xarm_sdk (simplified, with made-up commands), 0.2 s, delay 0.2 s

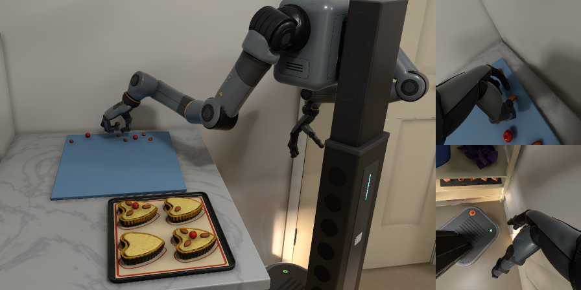R 152 -183 782, -54 4 -84, 83 20 -52, 96, tips 17 -13 122, 29 106 123, 6 107 125, -18 107 121. L 641 328 845, 7 -12 -99, -64 -77 5, 11, tips 17 -27 108, 26 -65 109, 6 -44 75, -13 -40 66. Base. Camera -615 1225 1432, 60 -70 -38, -75 -67 4
right.set_servo_cartesian([151.5, -183.3, 782.2, -148.4, -8.2, 98.3])
right.set_gripper_position(850)
right.move_thumb(16.8, -12.7, 121.9)
right.move_index(29.1, 106.0, 123.5)
right.move_middle(5.6, 107.0, 124.6)
right.move_ring(-18.0, 106.8, 121.1)
left.set_servo_cartesian([640.9, 328.1, 844.9, 177.2, -7.5, -39.3])
left.set_gripper_position(98)
left.move_thumb(17.2, -26.9, 108.0)
left.move_index(25.6, -65.3, 109.4)
left.move_middle(5.6, -43.6, 75.0)
left.move_ring(-13.1, -40.4, 66.3)
base.move(0.0, 0.0, 0.0)

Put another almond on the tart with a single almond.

right.set_servo_cartesian([151.5, -183.2, 782.2, -148.4, -8.2, 98.3])
left.set_servo_cartesian([640.9, 328.0, 828.3, 177.3, -7.6, -39.3])
left.move_thumb(17.1, -27.1, 108.0)
left.move_index(25.9, -65.8, 109.3)
left.move_middle(5.6, -43.6, 74.7)
left.move_ring(-13.3, -40.4, 66.0)
